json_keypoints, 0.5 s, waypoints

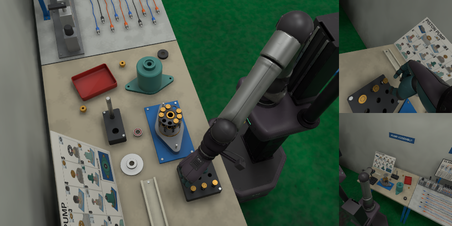R 473 287 957, 0 0 -100, 89 45 0, 14, tips 15 27 124, 15 68 125, 6 44 74, -10 40 66, -21 39 59. Base. Camera 686 576 2022, -17 -46 -87, -96 28 4
{"arm": {"points": [473.3, 287.3, 1077.1, 457.7, 279.3, 957.1, 488.3, 294.8, 957.0], "thumb": [15.2, 26.5, 124.3], "index": [15.1, 67.7, 125.0], "middle": [6.4, 43.8, 74.0], "ring": [-9.7, 40.0, 65.9], "little": [-21.4, 39.0, 59.3]}, "base": [0.0, 0.0, 0.000]}

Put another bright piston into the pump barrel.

{"arm": {"points": [473.3, 302.1, 1057.1, 459.1, 294.4, 937.0, 489.5, 310.3, 937.3], "thumb": [15.4, 25.9, 124.3], "index": [15.0, 67.3, 124.9], "middle": [6.4, 44.0, 74.2], "ring": [-9.7, 39.8, 65.9], "little": [-20.8, 39.0, 58.5]}, "base": [0.0, 0.1, 0.000]}
